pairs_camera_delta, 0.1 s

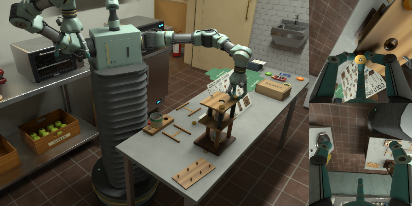R -353 -232 1175, 1 86 51, 92 -20 33, 142, tips 0 -82 147, 71 41 147, -71 41 147. L 442 -34 1435, 0 86 51, -91 21 -35, 22, tips 0 19 144, 13 -14 144, -18 -8 144. Base. Camera 1001, -1 -86 -51

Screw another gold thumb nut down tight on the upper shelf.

R: position x=+1 y=+0 z=+0 rotation rx=+0.1 ry=+0.0 rz=+0.0 | L: position x=+2 y=+0 z=-4 rotation rx=-0.3 ry=+7.0 rz=+3.8 grip=+9 thumb thumb_x=+0 thumb_y=-33 thumb_z=-23 index index_x=-37 index_y=+29 index_z=-39 middle middle_x=+45 middle_y=+17 middle_z=-40 | base forward=+0 left=+0 turn_left=+0.0
